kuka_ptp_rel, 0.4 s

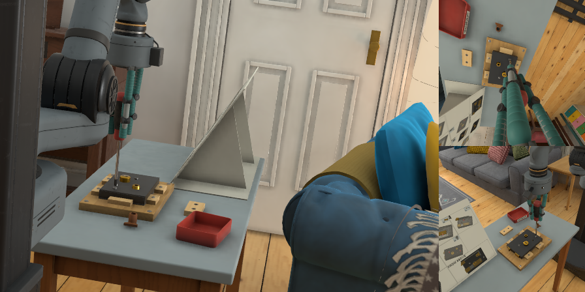R joints 31 -34 25 96 -19 70 105, 564 -66 173, -1 0 -100, -85 53 1, 28. Torso joints 677. Camera -883 -416 529, 97 9 -24, 13 -98 12

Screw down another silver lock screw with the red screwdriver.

PTP_REL {A1 2.96, A2 -3.99, A3 0.80, A4 -1.36, A5 -0.27, A6 0.44, A7 -50.41}
GRIP(0.3)
